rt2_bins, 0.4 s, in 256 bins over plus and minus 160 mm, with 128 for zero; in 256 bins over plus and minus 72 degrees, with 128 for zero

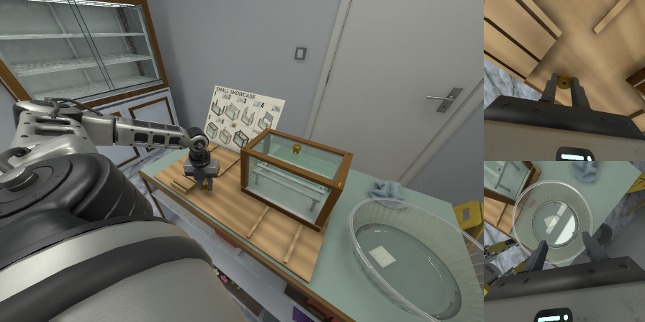R 553 -152 270, 16 26 -95, 86 -51 0, 67. L 289 472 43, 0 0 -100, 67 -74 0, 26. Base. Head 47 39. Camera 99 64 514, 53 57 -63, 74 -68 0

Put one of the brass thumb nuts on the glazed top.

0 128 128 128 128 128 128 99 147 89 179 128 128 128 254 128 128 128 128 128
